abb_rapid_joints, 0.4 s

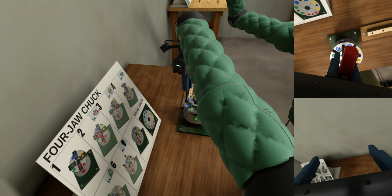R joints 56 76 3 131 -102 82 58, 552 -456 1308, 94 16 -30, 4 -93 -37, 110. L joints 106 26 -87 113 107 -93 -133, 610 -57 994, 0 1 -100, -66 -75 0, 15. Torso joints 480. Camera 711 543 1416, 6 -79 -61, -100 -2 -8
T_ROB_R: MoveAbsJ [56.0,76.3,2.9,130.6,-102.1,82.1,57.5], vmax, fine, tool0;
T_ROB_R: g_MoveTo 110.0;
T_ROB_L: MoveAbsJ [106.2,25.6,-87.4,113.3,107.0,-93.0,-133.1], vmax, fine, tool0;
T_ROB_L: g_MoveTo 14.8;
Set_torso [479.6];

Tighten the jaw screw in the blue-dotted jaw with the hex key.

T_ROB_R: MoveAbsJ [55.5,76.3,3.4,130.7,-102.1,82.1,57.5], vmax, fine, tool0;
T_ROB_L: MoveAbsJ [109.4,25.4,-90.2,113.1,108.9,-90.9,-107.0], vmax, fine, tool0;
T_ROB_L: g_MoveTo 0.3;
Set_torso [480.8];
